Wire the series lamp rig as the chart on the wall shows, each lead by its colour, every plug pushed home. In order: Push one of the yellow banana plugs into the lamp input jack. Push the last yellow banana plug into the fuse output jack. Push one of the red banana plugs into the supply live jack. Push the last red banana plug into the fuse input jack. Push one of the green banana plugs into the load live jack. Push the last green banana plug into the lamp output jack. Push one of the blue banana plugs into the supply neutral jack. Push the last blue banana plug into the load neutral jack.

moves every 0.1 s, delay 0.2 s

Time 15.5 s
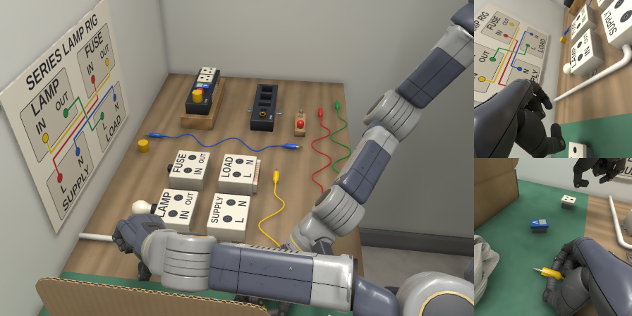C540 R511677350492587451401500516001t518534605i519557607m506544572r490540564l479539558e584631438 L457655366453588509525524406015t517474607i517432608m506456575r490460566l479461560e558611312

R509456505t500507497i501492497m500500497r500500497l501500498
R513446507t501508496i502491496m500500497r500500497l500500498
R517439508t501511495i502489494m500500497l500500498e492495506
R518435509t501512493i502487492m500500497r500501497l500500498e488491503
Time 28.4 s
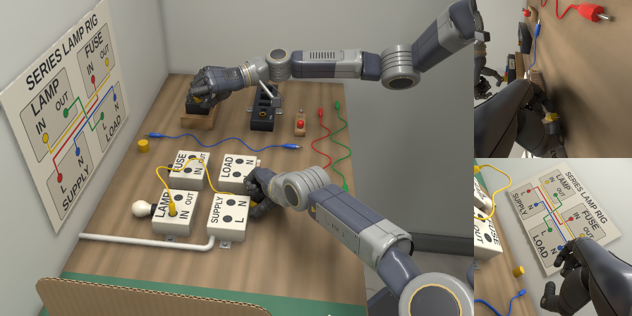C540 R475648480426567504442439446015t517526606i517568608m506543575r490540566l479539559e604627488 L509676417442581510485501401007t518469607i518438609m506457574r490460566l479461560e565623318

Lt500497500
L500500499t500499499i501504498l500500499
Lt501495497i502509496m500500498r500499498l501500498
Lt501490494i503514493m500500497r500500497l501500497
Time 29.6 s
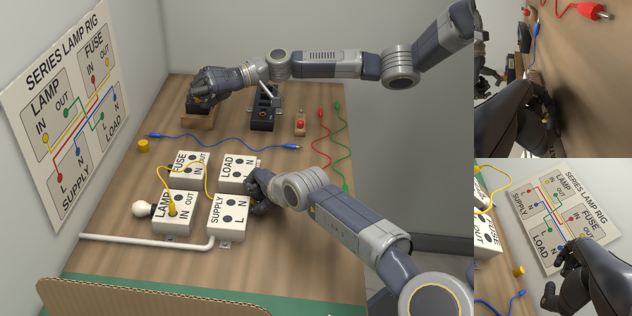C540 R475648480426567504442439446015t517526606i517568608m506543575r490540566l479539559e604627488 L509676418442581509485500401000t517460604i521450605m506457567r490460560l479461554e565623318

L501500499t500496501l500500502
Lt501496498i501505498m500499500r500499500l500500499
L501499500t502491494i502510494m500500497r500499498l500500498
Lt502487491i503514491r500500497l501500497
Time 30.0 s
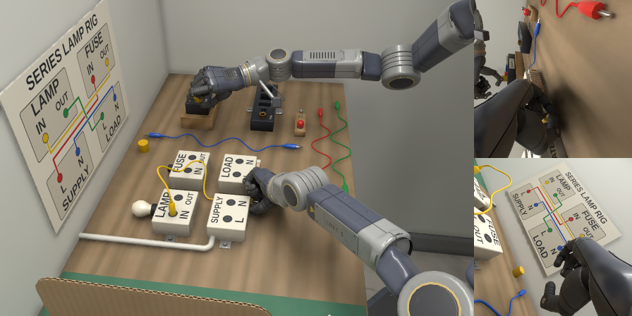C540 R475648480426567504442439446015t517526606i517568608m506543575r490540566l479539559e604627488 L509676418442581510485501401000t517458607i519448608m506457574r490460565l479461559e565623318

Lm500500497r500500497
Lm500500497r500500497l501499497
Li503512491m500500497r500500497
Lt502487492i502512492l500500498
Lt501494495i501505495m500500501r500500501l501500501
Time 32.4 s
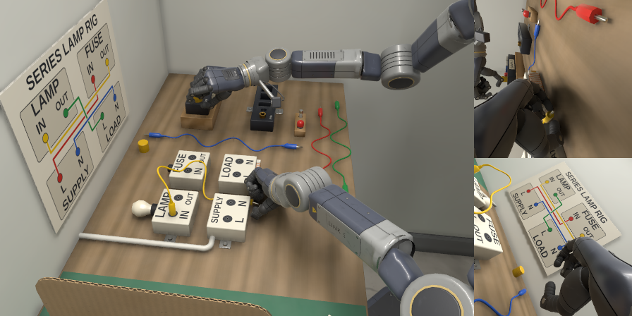C540 R475648480426567504442439446015t517526606i517568608m506543575r490540566l479539559e604627488 L510676417442581510484501401008t517469607i518435608m506457574r490460567l479461560e566623317

L506499498
L506499498
hold
L502500499
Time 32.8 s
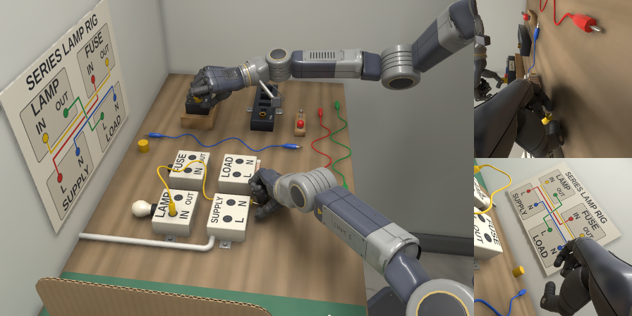C540 R475648480426567504442439446015t517526606i517568608m506543575r490540566l479539559e604627488 L512676417442581510484501401008t517469607i518436608m506457574r490460567l479461560e568624317

hold
hold
L498499500500501502500t500499500
L496499502501502505500t501497498i501504498m500500499r500500499l500500499
L495500503501503506500t500499500i500502500m501500500l500499500
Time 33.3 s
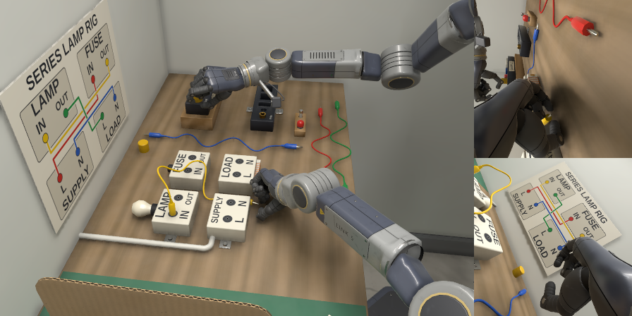C540 R475648480426567504442439446015t517526606i517568608m506543575r490540566l479539559e604627488 L513676416442581510484501401008t517469607i518436608m506457574r490460567l479461560e568625316

L495500502501502505500t501496498i501505498m500500499r500500498l500500499
L496500502501502505500t500501501i500499501m500500501r501500500l501500500
L498500502t500496498i501504498m500500499r500500499l501500499
L499499500500501502500t499502501i499499501m500500501r500500501l500500501
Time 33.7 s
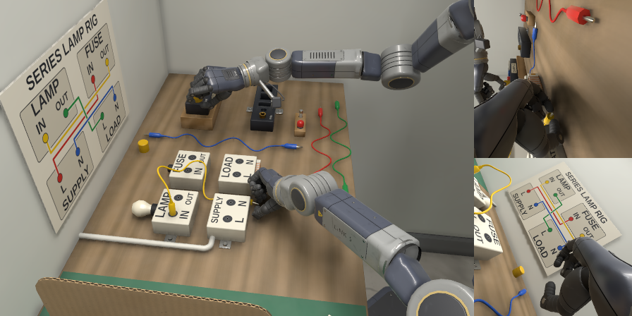C540 R475648480426567504442439446015t517526606i517568608m506543575r490540566l479539559e604627488 L510676417437576512481500402004t518467606i518439607m506457574r490460566l478461559e568624317

hold
Lm500499501l500500501
L501500500t500501501
hold
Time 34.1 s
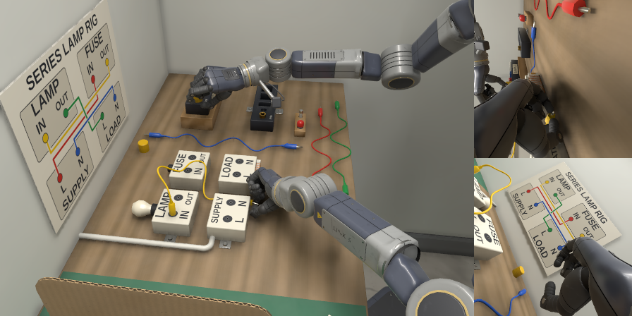C540 R475648480426567504442439446015t517526606i517568608m506543575r490540566l479539559e604627488 L509676418434574514480500402003t517467606i518440607m506457574r490460566l478461559e568624317

hold
Lt500496500i500504500
L501500501t500495500
L501500502i500505500
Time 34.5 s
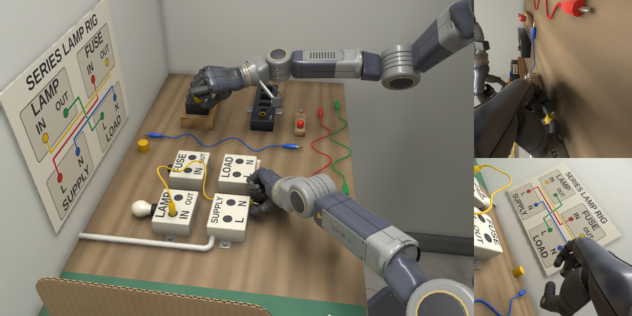C540 R475648480426567504442439446015t517526606i517568608m506543575r490540566l479539559e604627488 L509676418434574514480500402005t517468607i518439608m506457574r490460566l479461560e568624317

L501500502i500505500
L501500503i501505500
Lt500499500i501505500
Lt500501500i500500499
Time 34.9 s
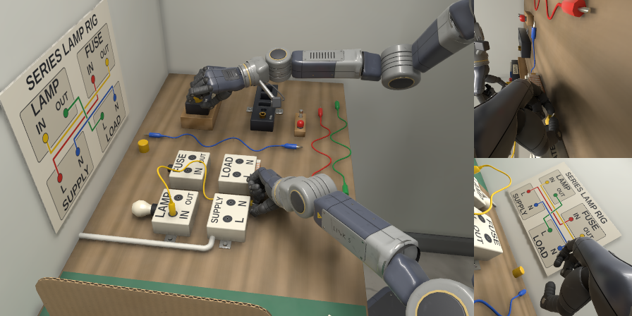C540 R475648480426567504442439446015t517526606i517568608m506543575r490540566l479539559e604627488 L509676418434574514479500402000t517463607i518444608m506457573r490460566l479461560e568624317

Lt500499498i500503498m500499501r500500499l500500499
Lt501495496i501505496m500499499r500500497l501500497
Lt502492495i502508495m500500497
L501500501t501493496m500500497r500500497
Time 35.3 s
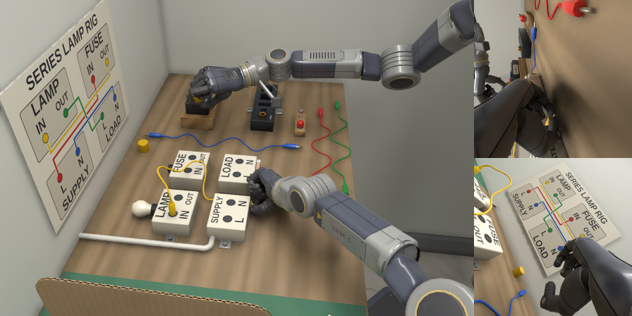C540 R475648480426567504442439446015t517526606i517568608m506543575r490540566l479539559e604627488 L509676418434574514479501402000t517463607i519446608m506458572r490460566l479461560e567624317

Lt501492496i501508495m500500497r500500497l501500497
Li500508496m500500497
Lt501493497i500507496m500500497r500500497
Lt501496499i500505498m500500497r500500497l500500498
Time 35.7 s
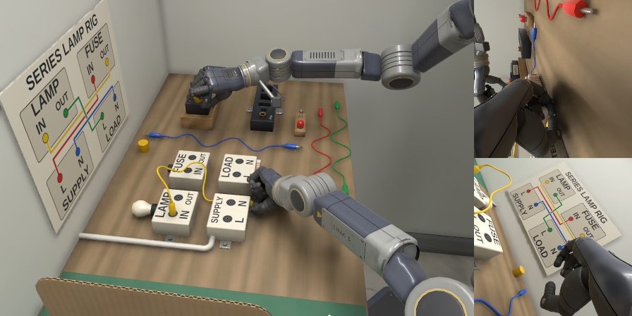C540 R475648480426567504442439446015t517526606i517568608m506543575r490540566l479539559e604627488 L509676419434574514479500402000t517462605i521448607m507458568r490460562l479461556e567624317

L501499499t501498499i500504498m500499498l500500498
L506498497i501504498r500499498l500499498
L513498495501500500500m500498499
L519498495t501496499i501504498l500499499
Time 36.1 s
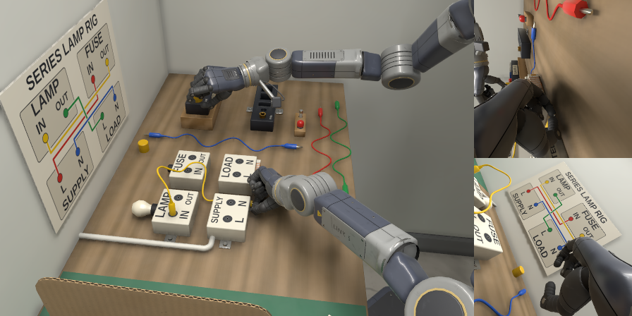C540 R475648480426567504442439446015t517526606i517568608m506543575r490540566l479539559e604627488 L509676419434574514479500402000t517462606i519448608m507458565r490460559l479461553e568625318

L521498496500499500500r499499499l500499499
L521499498500496500500
L521500500500493500500
L521499501500489500500t501496498r500498499l500499500
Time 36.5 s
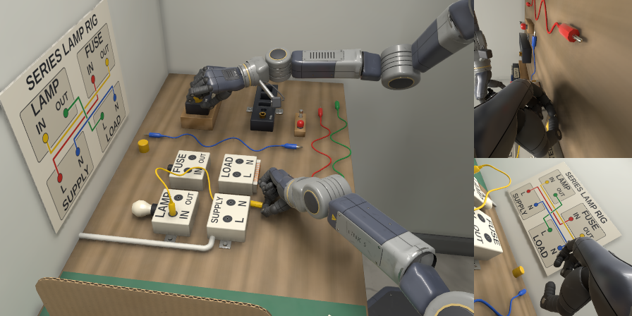C540 R475648480426567504442439446015t517526606i517568608m506543575r490540566l479539559e604627488 L516675417434574514480501402000t517463606i519448608m507456564r490459558l479460552e575629315

L521499502499486500500
L522500502499485500500i501505497
L521500501499486500500
L521500502499486500500
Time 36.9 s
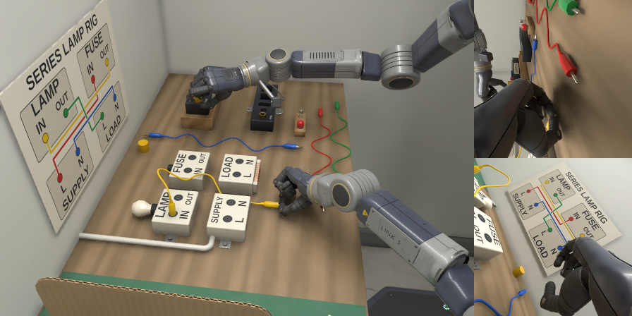C540 R475648480426567504442439446015t517526606i517568608m506543575r490540566l479539559e604627488 L525675417433574504495501400000t518462607i519448608m507456564r490457557l478458552e593639322

L520499503500487500500i500503498
L519499502500491500500t501495497i500504497m500499499
L517499501500496500500i500503498
L510500500
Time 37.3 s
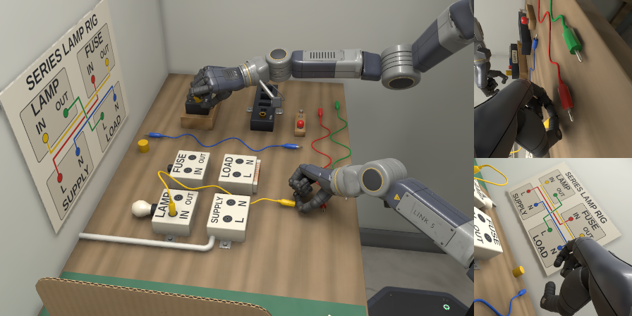C540 R475648480426567504442439446015t517526606i517568608m506543575r490540566l479539559e604627488 L534675418434575490516500401000t518463607i520449607m507456564r490457557l478458552e610644332

L504500499500499500500
Lm500500501
hold
R500498498 Lt500497499
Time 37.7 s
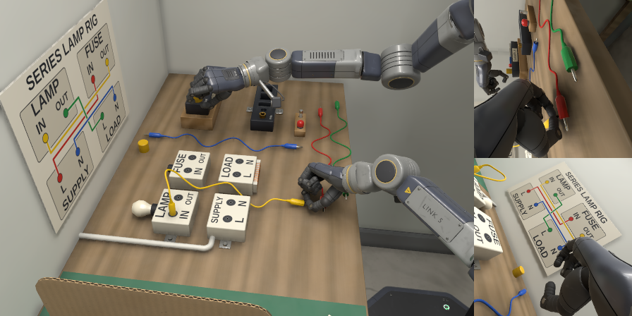C540 R475648480426567504442439446015t517526606i517568608m506543575r490540566l479539559e604627488 L538675419435575487520500402000t518462606i519449607m507455563r490457557l478458552e608643330

R495495494499499503500 Lt500499500i500501500m500500499
R490491490498497506500 L500499498t500501500i500499500m500500499
R486489486496495510500 Lt500503500i500498500
R483487485495494512500 L500497498t500508500i499490500m500500502r500502502l500501502
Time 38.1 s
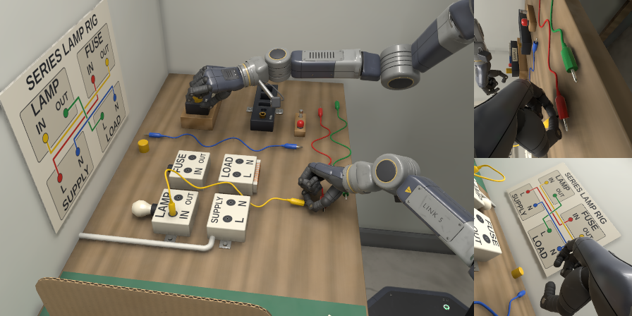C540 R474647479425566503443438446015t517526606i517568608m506543575r490540566l479539559e603628487 L538675419435575487520500402000t518462606i519449607m507455564r490457557l478458552e608643330

R486489486496495510500 L500487499t499513500i498484500m500501506r500502504
R490490490498497506500 L499477497501500499500t500509500i498486501r500503505l501502506
R495494494 L492472490507502495500m500500506r500501506l500501504e497499494
R499497498500500501500 L484473482512505491500t500501500m500500505l500500503e486495479
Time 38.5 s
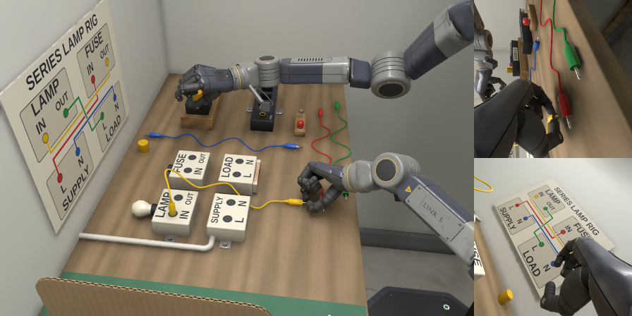C540 R467642473416554493457427447015t517526606i517568608m506543575r490540566l479539559e595628480 L538673418435575487520500402006t518469606i519440607m507455565r490459559l478459553e608644330

L479480477514506486500m500501505r500499503l500500502
L479486478515507482500r500500502
L479489481513507478500
L478489485510507475500l501500501
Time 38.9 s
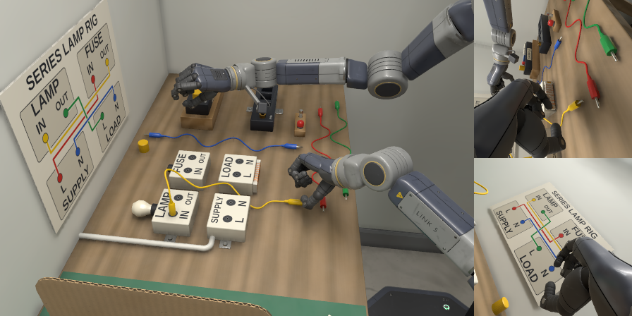C540 R465641472415552492460426447015t517526606i517568608m506543575r490540566l479539559e593628479 L532663413445584501515512402015t517474606i517432608m507456572r490460564l478460557e603642324

L479489492506508474500
L481490499503508474500l500501501
L486492508500509473500l500501501
L492495515497510474500
